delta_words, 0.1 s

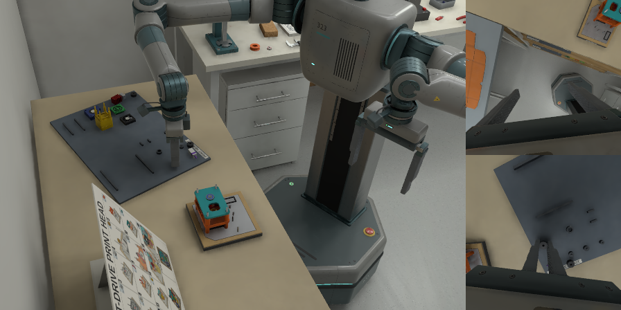R -131 1009 1127, -1 100 0, -12 0 99, 19. L 374 792 860, 0 100 0, -74 0 67, 128. Base. Camera 1043, 3 66 75, 100 -4 0

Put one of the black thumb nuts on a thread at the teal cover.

R right 31 up 51 near 45 ccw 18 close 19 L right 0 tipaway 0 B500500500
